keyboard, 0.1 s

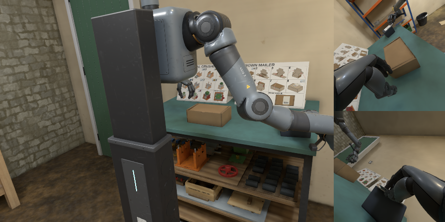R 526 400 907, -12 47 88, -8 -88 46, 0, tips 17 39 124, 24 55 125, 6 54 125, -13 51 121. L 84 349 1365, 0 100 0, -90 0 43, 36, tips 17 -20 123, 26 -73 125, 6 -73 125, -15 -74 121. Base. Camera 482, -3 30 95, 99 10 0

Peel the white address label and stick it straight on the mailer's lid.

R> d1 r11 s3 L> x1
